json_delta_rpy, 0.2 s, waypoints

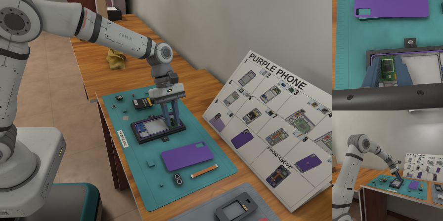R 616 55 30, 21 -52 -83, -92 -38 0, 23. Base. Camera 529 -441 513, 9 75 -66, 100 -7 6

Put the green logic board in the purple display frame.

{"arm": {"position": {"x": -0.2, "y": -0.3, "z": 0.7}}, "base": {"forward": 0.5, "left": 0.0, "turn_left": 0.0}}
